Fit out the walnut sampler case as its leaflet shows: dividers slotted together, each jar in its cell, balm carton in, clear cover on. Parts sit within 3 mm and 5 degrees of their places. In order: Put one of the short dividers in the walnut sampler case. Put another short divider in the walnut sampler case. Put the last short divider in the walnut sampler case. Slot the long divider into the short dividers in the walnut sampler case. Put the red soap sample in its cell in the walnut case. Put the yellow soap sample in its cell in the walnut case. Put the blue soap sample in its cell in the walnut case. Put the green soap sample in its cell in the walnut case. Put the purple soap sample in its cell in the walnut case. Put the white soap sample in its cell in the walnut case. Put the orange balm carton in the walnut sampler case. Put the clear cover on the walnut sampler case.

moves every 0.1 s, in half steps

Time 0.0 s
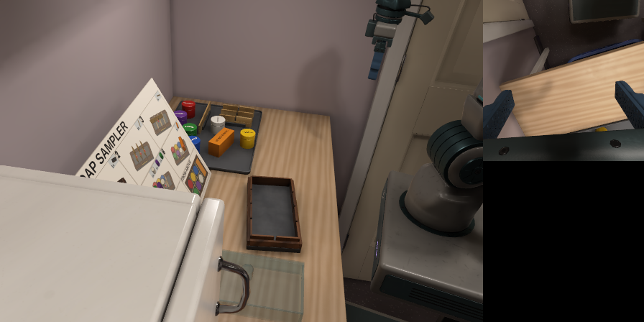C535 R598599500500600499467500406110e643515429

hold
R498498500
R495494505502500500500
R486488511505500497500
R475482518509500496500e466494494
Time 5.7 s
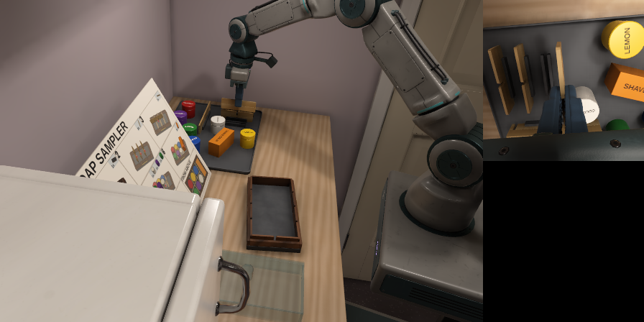C535 R511642519500600500488500401003e571549469

R523458396500496498500
R522470392
R524478390498496500500
R523482388
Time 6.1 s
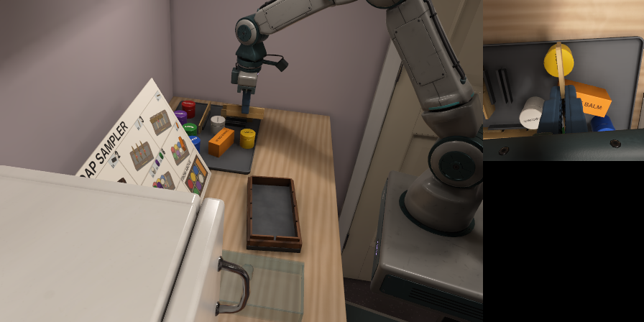C535 R516636496499600500491500400003e578535455

R523486388500498498500
R523492388500496498500
R523494388
R526496389498498500500
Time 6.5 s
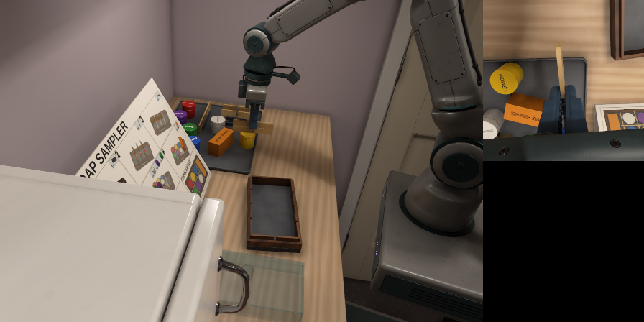C535 R521634472500600500493500400003e585526442

R525500387500498500500
R523504388500496500500
R523506388
R523508388498498500500
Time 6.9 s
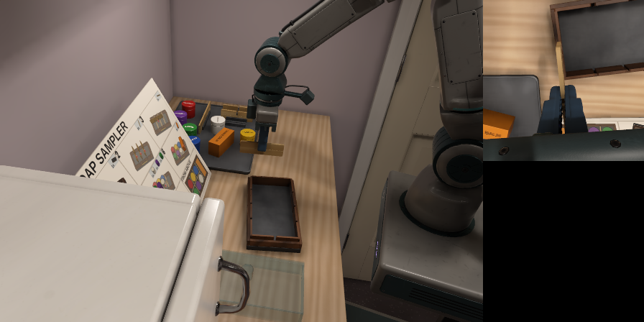C535 R526635448500600501495501400003e592521432

R523512388498496499500
R524518390
R524526392500496500500
R523532396
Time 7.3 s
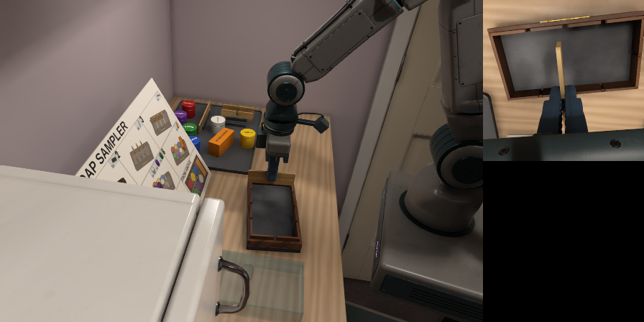C535 R532640425500600501498501400003e594519425

R519538412498498500500
R513544431498498500500
R509540459
R504530481500498500500
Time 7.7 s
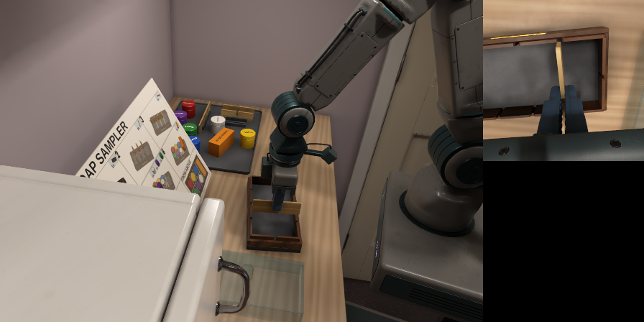C535 R534648412500600500499500400003e590521421

R501514496
R500504500
hold
hold
hold
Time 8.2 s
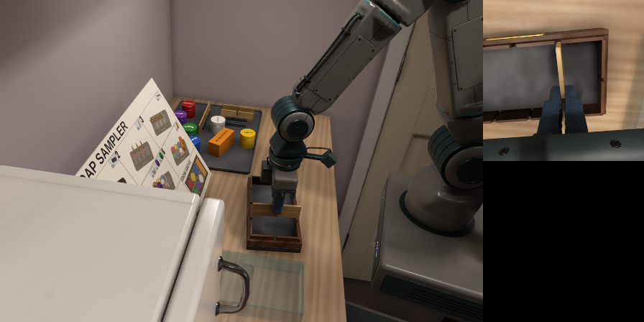C535 R534649412500600500499500400003e588521420

R500504502
R501510504
R501512504
R500510502
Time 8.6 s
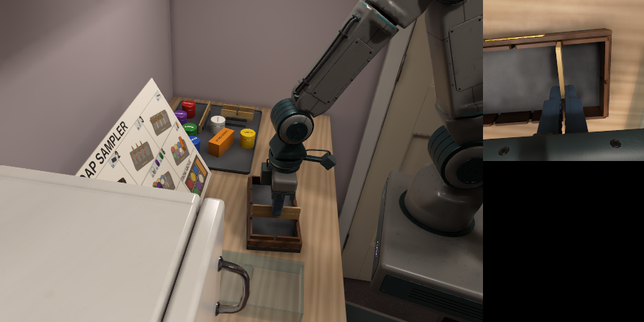C535 R534651413500600500499500400003e587522421

R500510500500500498500
R500512500
R498510500501500496500
R500510500501500494500
